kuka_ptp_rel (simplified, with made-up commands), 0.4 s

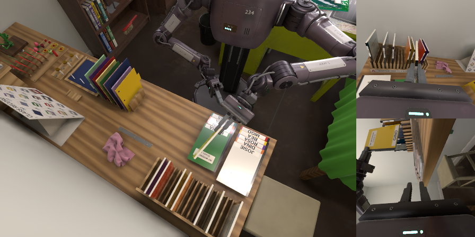R joints 17 41 -92 113 50 0 -66, 383 33 28, 78 63 0, 0 0 -100, 20. L joints 95 52 -89 112 -33 -31 -57, 643 80 280, 84 -37 -39, -31 -93 20, 6. Torso joints 624. Base. Camera 929 99 950, -37 -23 -90, -40 92 -8

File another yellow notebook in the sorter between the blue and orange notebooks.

R: PTP_REL {A1 -0.08, A2 -0.12, A3 -0.03, A4 -0.37, A5 0.05, A6 0.22, A7 0.14}
L: PTP_REL {A1 0.08, A2 -2.07, A3 -5.79, A4 0.96, A5 9.44, A6 -17.68, A7 -8.46}
L: GRIP(0.3)
SET_torso({t1 1.9})
